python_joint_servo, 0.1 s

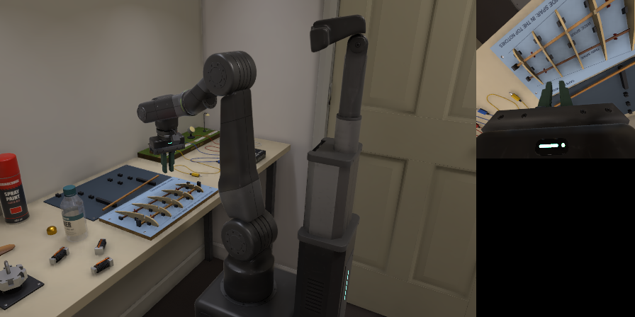R joints 11 16 91 -2 68 17, 459 -153 100, 8 -4 -100, 47 88 0, 13. Torso joints 327. Base. Camera -333 798 617, 44 -82 -37, -88 -48 1
arm.servo_j([0.200, 0.280, 1.585, -0.028, 1.190, 0.300])
arm.gripper.move(0.013)
torso.move(0.327)
base.move(0.000, 0.000, 0.000)

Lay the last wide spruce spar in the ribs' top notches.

arm.servo_j([0.146, 0.376, 1.451, 0.036, 1.362, 0.598])
